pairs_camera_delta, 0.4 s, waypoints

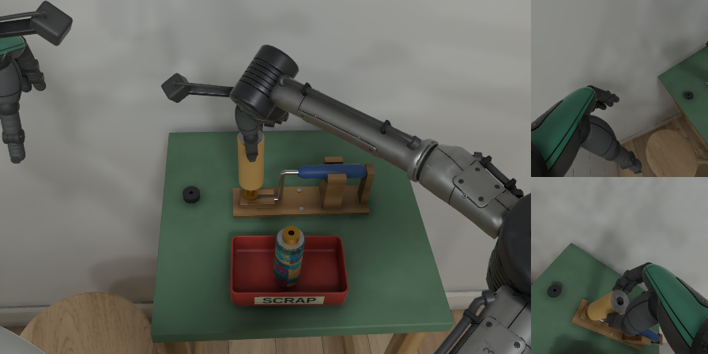R -20 -54 785, -2 66 75, 1 -75 66, 32, tips 15 22 125, 24 70 126, 7 69 125, -10 43 56, -22 41 51. L -274 -71 597, -3 66 75, 13 75 -65, 96, tips 15 12 123, 21 -106 124, 4 -106 125, -13 -107 122, -28 -104 102. Base. Camera 708, 3 -66 -75

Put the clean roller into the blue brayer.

R: position x=+0 y=+19 z=+20 rotation rx=+0.1 ry=+0.0 rz=+0.0 grip=-15 thumb thumb_x=+1 thumb_y=+15 thumb_z=-3 index index_x=-1 index_y=-9 index_z=-2 middle middle_x=+0 middle_y=-6 middle_z=-2 ring ring_x=+0 ring_y=-1 ring_z=+0 little little_x=+1 little_y=-1 little_z=+1 | L: position x=+0 y=+0 z=+0
